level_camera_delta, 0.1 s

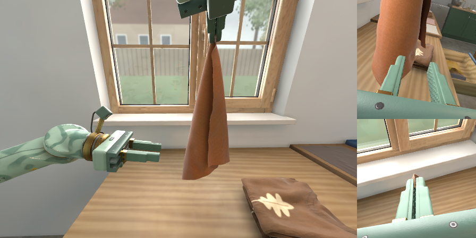R 75 -94 285, 26 40 88, 96 -18 -20, 2. L -58 170 264, 99 14 5, 5 0 -100, 34. Base. Head 0 17. Camera 1175, 0 30 95, 100 0 0

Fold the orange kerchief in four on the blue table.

R500500500500500500498 L502501496500499500500 B500500500 E500500
